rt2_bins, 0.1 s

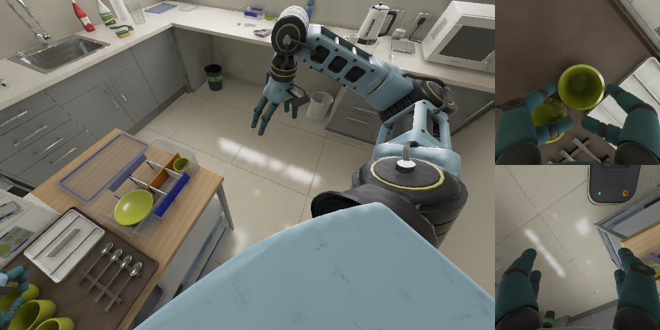R 399 -331 231, 0 0 -100, 0 100 0, 112, tips 19 -66 131, 19 66 131, -19 66 131, -19 -66 131. L 386 462 54, 6 20 -98, 96 -27 0, 70, tips 19 48 131, 19 -38 131, -19 -13 105, -19 13 106. Base. Camera 112 -39 577, 46 -31 -83, -55 -83 0

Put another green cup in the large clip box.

0 128 128 128 128 128 128 0 128 128 128 128 128 128 128 128 128 128 128 128 128 128 128 128 128 128 126 128 128 128 128 128 128 128 128 128 128 128 128 128 128 128
